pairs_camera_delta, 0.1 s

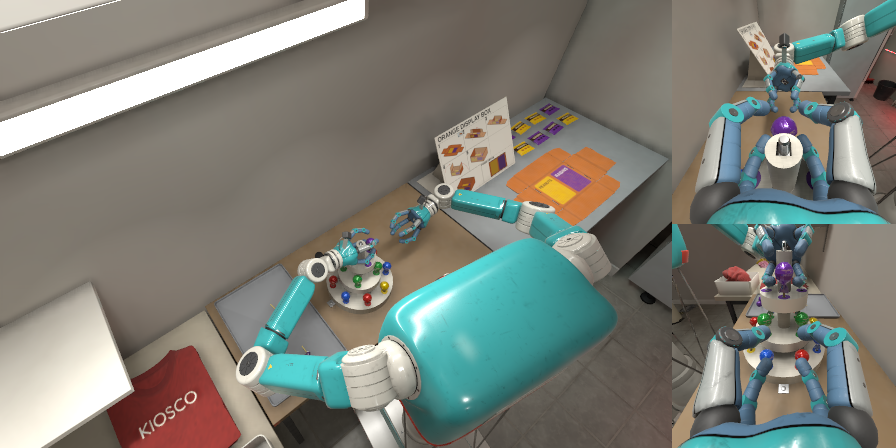R 206 30 1237, -78 59 -21, -31 -7 95, 44, tips 0 -29 123, 29 0 123, 0 29 123, -29 0 123. L 102 55 1145, 79 -35 51, 52 -7 -85, 46, tips 0 30 123, 29 0 123, 0 -30 123, -29 0 123. Base. Camera 1163, -3 -62 -79

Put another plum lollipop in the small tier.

R: grip=+1 thumb thumb_x=+0 thumb_y=+0 thumb_z=+0 index index_x=+0 index_y=+0 index_z=+0 middle middle_x=+0 middle_y=+0 middle_z=+0 ring ring_x=+0 ring_y=+0 ring_z=+0 | L: position x=-1 y=-5 z=-7 grip=+10 thumb thumb_x=+0 thumb_y=+4 thumb_z=+0 index index_x=+5 index_y=+0 index_z=+0 middle middle_x=+0 middle_y=-6 middle_z=+0 ring ring_x=-5 ring_y=+0 ring_z=+0 | base forward=+0 left=+0 turn_left=+0.0
